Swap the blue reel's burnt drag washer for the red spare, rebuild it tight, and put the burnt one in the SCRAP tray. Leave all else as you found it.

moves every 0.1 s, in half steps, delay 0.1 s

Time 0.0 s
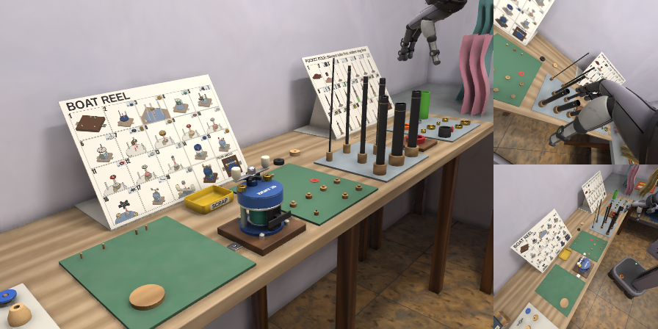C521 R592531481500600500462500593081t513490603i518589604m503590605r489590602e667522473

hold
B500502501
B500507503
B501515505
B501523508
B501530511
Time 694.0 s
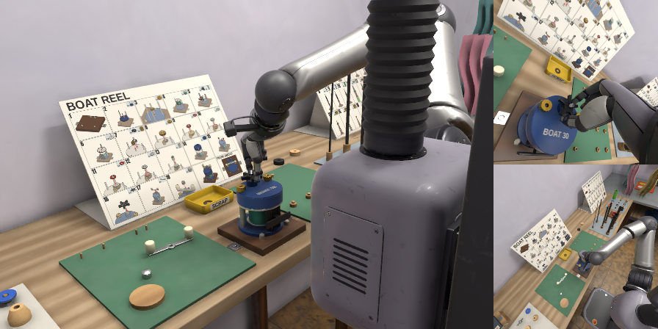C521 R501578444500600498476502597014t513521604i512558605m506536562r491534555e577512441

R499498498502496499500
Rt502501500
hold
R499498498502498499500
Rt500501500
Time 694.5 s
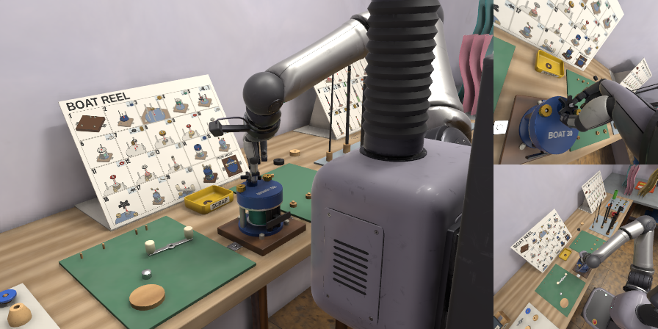C521 R501578444500600499489501599013t514521604i513557605m506536562r491534555e573510440

hold
R497494499t499501501
R497488499
R497482499t499500500
R499480498t499500500
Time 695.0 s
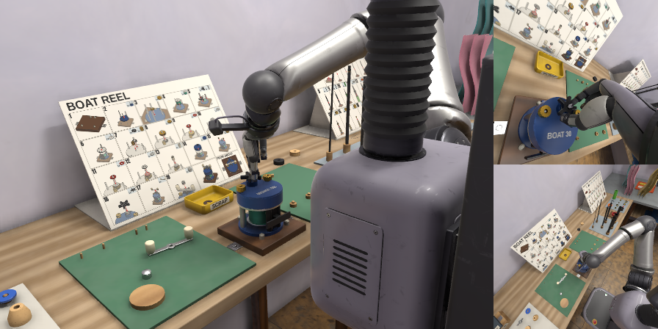C521 R500577444500600500488500599012t513522605i513557605m506536562r491534555e573510440

R500482500500480500500t499500499
R498488501500442500500
R499494503500410500500e589566529
R497498504500392500500e596598539
R497500504501386502500e590614535
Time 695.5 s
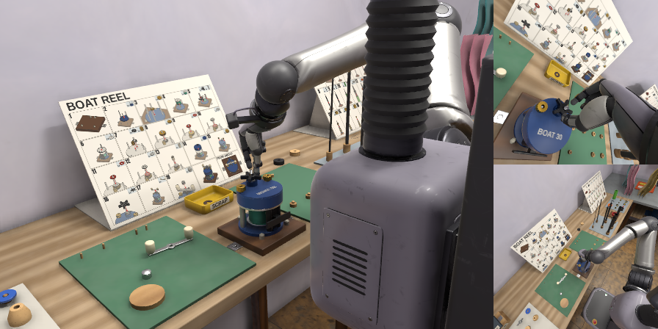C521 R500574444500600499455501589012t513522604i513557605m506536562r491534555e582514442

R495500503501386502500
R496500502503386501500
R495498503503386501500
R494498501501386502500
R494498501501386502500
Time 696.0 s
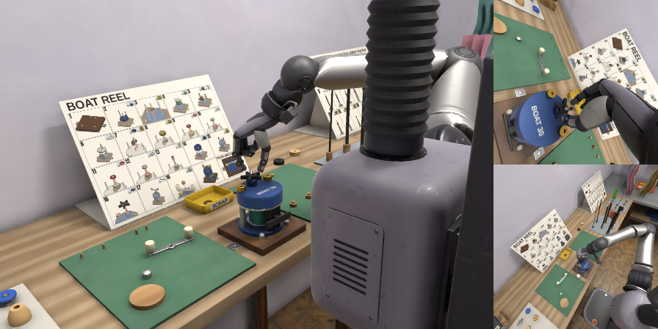C521 R500574445501600500403501524012t513522604i513557605m506536562r491534555e596534447

R494498501501384502500
R493498499501384502500
R494500496500384500500
R494500496500384500500
R495498494500384500500e417492526
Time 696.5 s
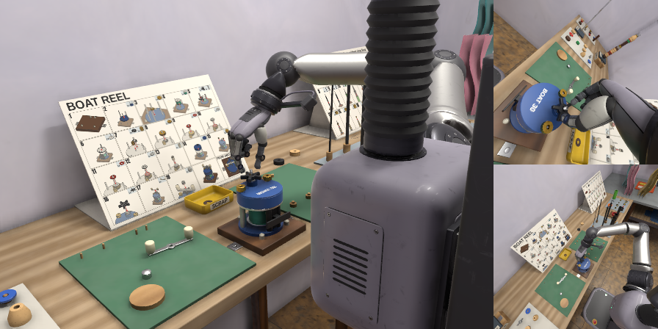C521 R499574445501600500419501441012t513522604i513557605m506536562r491534555e590535450

R495498494498386501500
R496498493498386501500
R497500495500386500500
R496500493501386502500
R498500492500386500500
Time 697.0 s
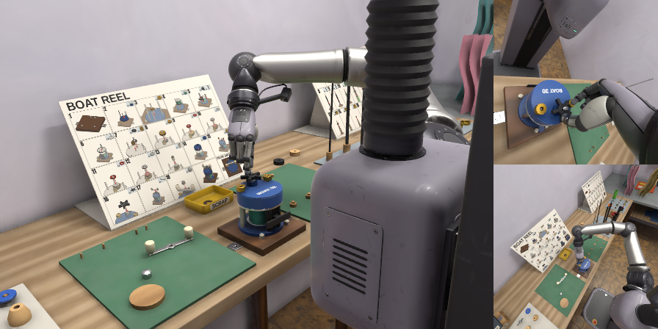C521 R498574445500600500492500400012t513522604i513557605m506536562r491534555e571533455

R499498494500386500500
R501498493500386500500
R502502495500406500500e445486488
R500512496500444500500
R501518497502476499500
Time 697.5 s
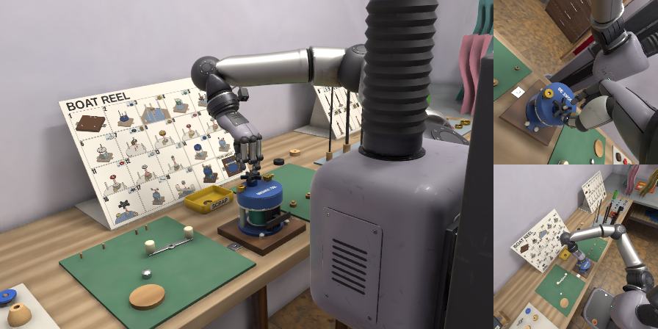C521 R498575444500600500566500425012t513522604i513557605m506536562r491534555e554531454

R501520497
R499514498500520500500
R497508499500560500500
R499502503500596500500
R500500504500614500500
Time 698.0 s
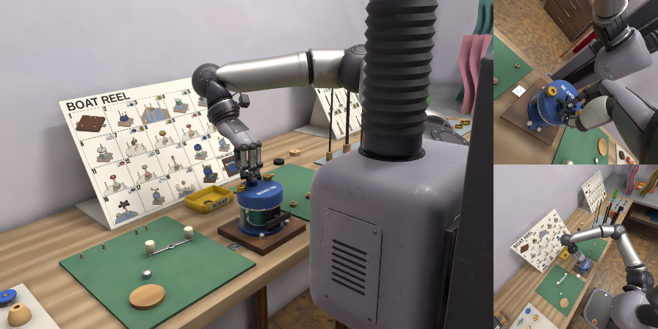C521 R498578444500600500555500416012t512522604i513557605m506536562r491534555e554531454

R499498503500618500500
R499498503500618500500t501499500
R501498502500618500500t502499500e598512495
R502498504500618500500
R504498503499620503500
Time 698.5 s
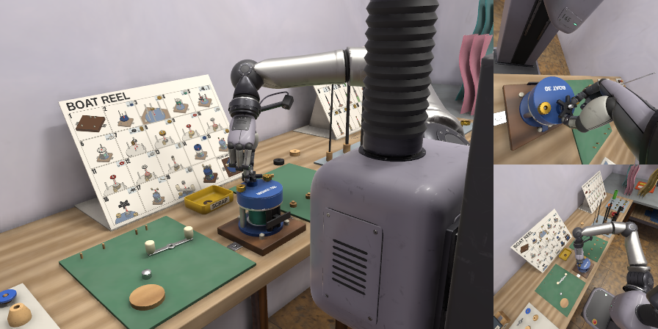C521 R498578445501600501470501405013t511521604i513557605m506536562r491534555e572532454

R503498501499620503500
R504498498499618503500t502500501
R504498498500618500500t503500501
R504498498500618500500e560502472
R504498496501618502500
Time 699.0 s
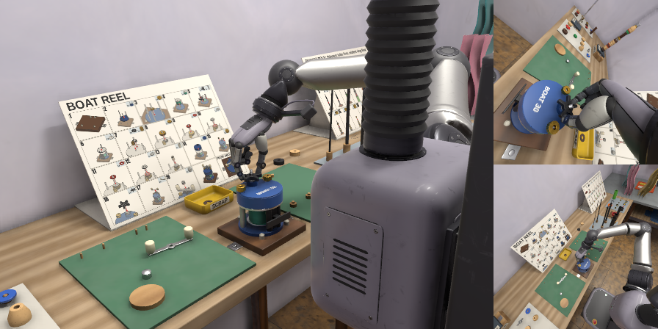C521 R499578446501600500407501464013t512521605i513557605m506536562r491534555e592534449

R504498494501618502500e526496485
R504498494501618502500e501488493
R502498495501620502500t503500500e476474501
R500498496503620501500
R500498496503620501500
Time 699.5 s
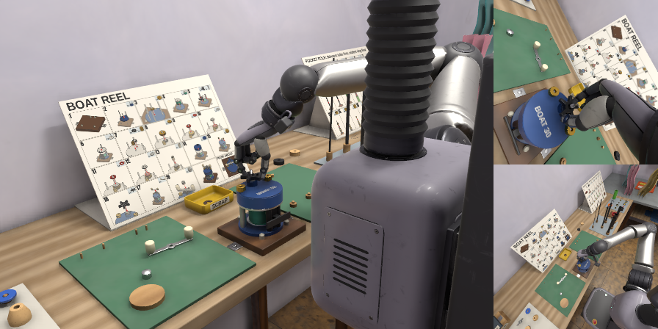C521 R500578445501600499413502550013t512522605i513557605m506536562r491534555e596531446

R500498496504620500500e407408484
R500496496504620500500
R499498494504620498500
R499498494504590498500t502500499
R498498496504536498500e461480493
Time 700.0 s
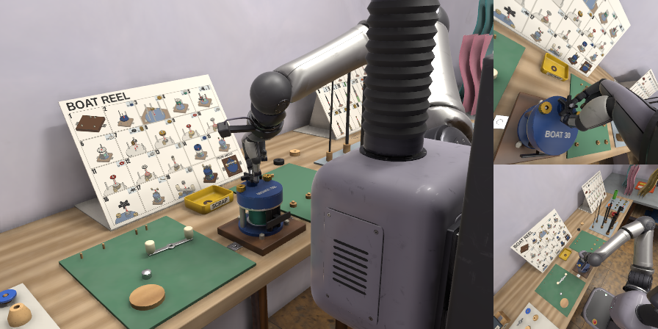C521 R501578444500600499484501599013t513521605i513557605m506536562r491534555e577513443

R499496498503496501500
hold
hold
hold
Rt500500501
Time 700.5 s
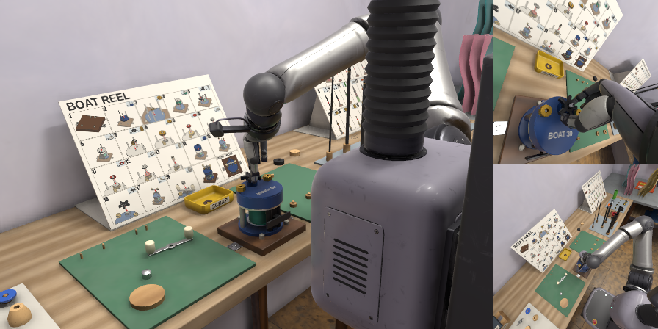C521 R501578444500600500489500599013t514521604i513557605m506536562r491534555e573511442

hold
R497496499
R497490499499500498500t499501500
R499484498
R499480498
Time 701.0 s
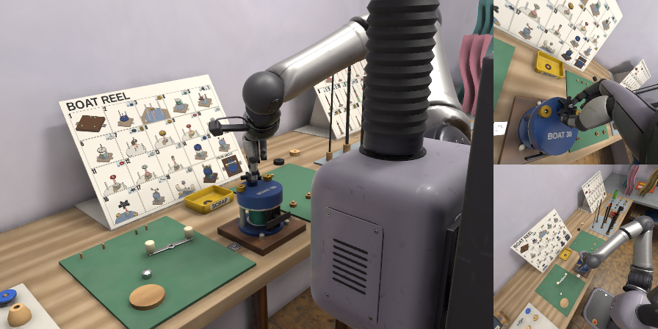C521 R500577444500600500488500599013t513521605i513557605m506536562r491534555e573511442

R500482500500478500500
R498488501500440500500
R499494503500404500500e591570526
R497498504500386500500
R497500504501380502500
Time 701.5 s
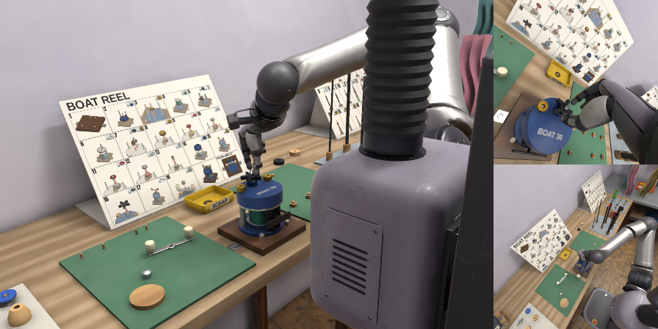C521 R500575445501600499453501588012t513522605i513557605m506536562r491534555e582516443

R495500503501380502500
R494498501501380502500
R494498501501380502500
R495498503501380502500e505544513
R495498503501380502500
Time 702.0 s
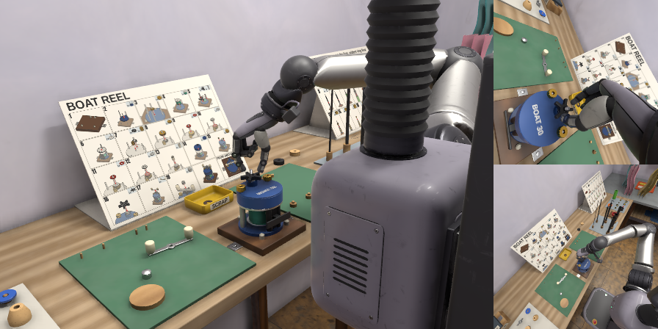C521 R500575445501600499402501517012t513522605i513557605m506536562r491534555e596534447

R494498501501378502500
R492498497501378502500
R493498495501378502500
R493500495498378501500e415490527
R496504496498400501500e426494522
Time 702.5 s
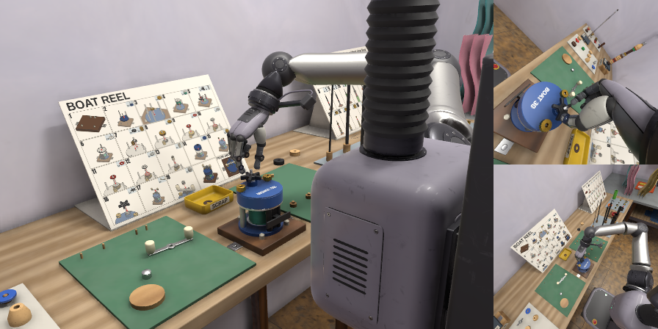C521 R499575445501600501426501433012t513522605i513557605m506536562r491534555e588535451

R496512496498438501500
R498516496
R501518497
R502516499500520500500
R502510499502558499500
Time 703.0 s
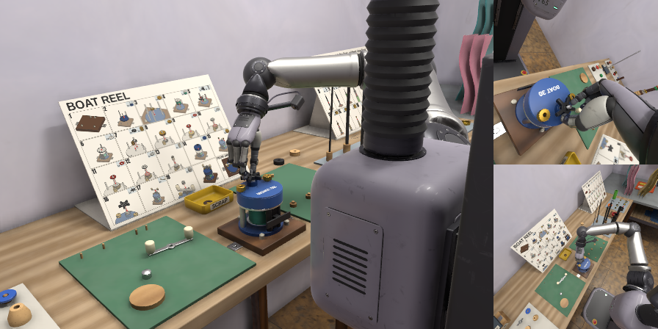C521 R498578445500600500454500411012t513522605i513557605m506536562r491534555e578535454

R503502501502590499500
R504498500500606500500e578516476
R504498498501610502500t501500500
R504498498501612502500t501499500
R503498496501612502500
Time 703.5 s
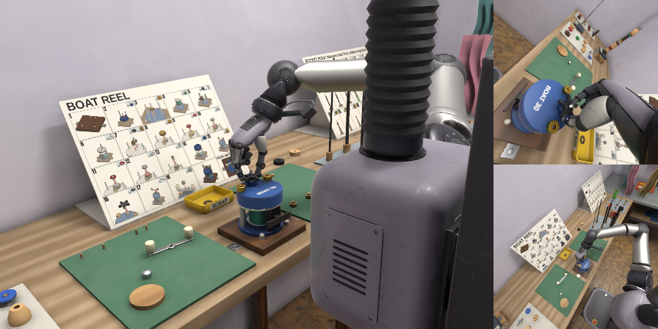C521 R499579446501600500408501460012t511522604i513557605m506536562r491534555e591537451

R503498496501612502500t502499500e529494483
R503498496501612502500
R503498496501614502500
R502496495501614502500t503500500
R502498495501614502500e445424492
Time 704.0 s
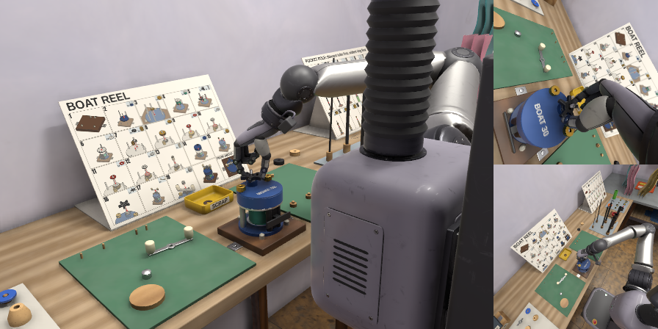C521 R500579445501600499409501542013t511521604i513557605m506536562r491534555e596534447

R502498495503614501500
R499498494503614501500t503500500
R499496494503594501500t503499500
R498496496502558499500
R499498498502524499500e476488497
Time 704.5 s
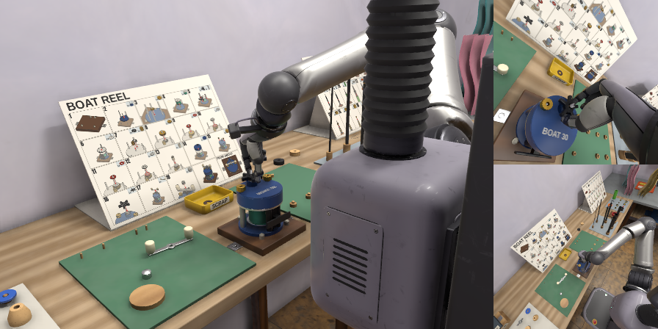C521 R500579444500600500466500594013t512521604i513557605m506536562r491534555e581516444

hold
hold
hold
R497498499502486499500t503501500
R497496499500472500500
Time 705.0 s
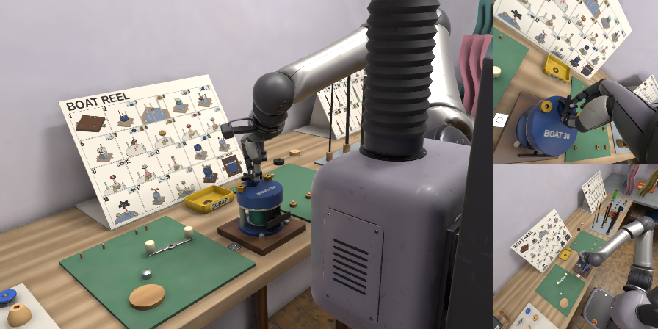C521 R501578444500600500471500596014t513521604i513557605m506536562r491534555e578515444

R497490499500474500500t503501501
R499484498
R498480496
R498480496500492500500t500502500
R497486499500464500500t498501499
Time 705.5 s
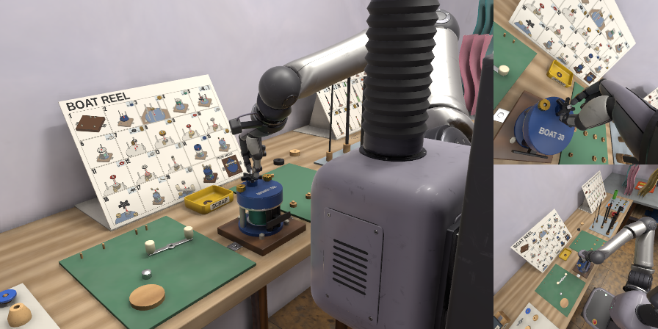C521 R500576444500600500458500591013t515521605i513557605m506536562r491534555e582517444

R496492502500432500500
R497498504500408500500
R497498504500400500500t499499500e564584517
R496498502500396500500
R494498501500396500500
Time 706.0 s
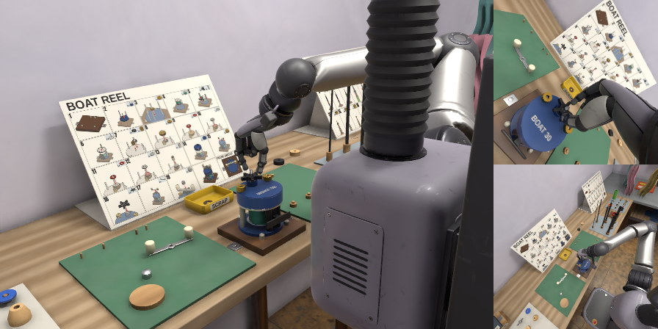C521 R500575445501600499417501555012t513522604i513557605m506536562r491534555e593527446

R494500501501396502500
R494500501501402502500
R496506502501430502500
R497514499
R499520498
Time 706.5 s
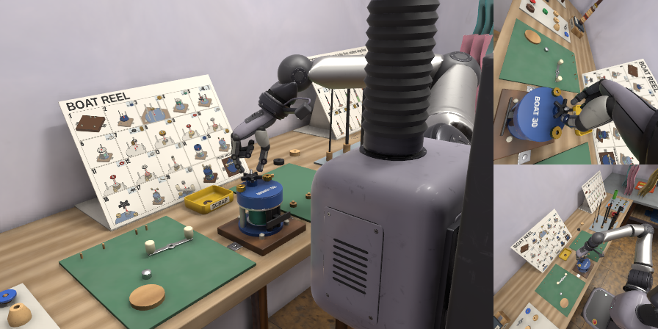C521 R499575445500600500400500491013t513522604i513557605m506536562r491534555e596536448

R499518498500502500500
R502512499500526500500
R501506497500550500500
R503500496502568499500e506492495
R502498495502574499500
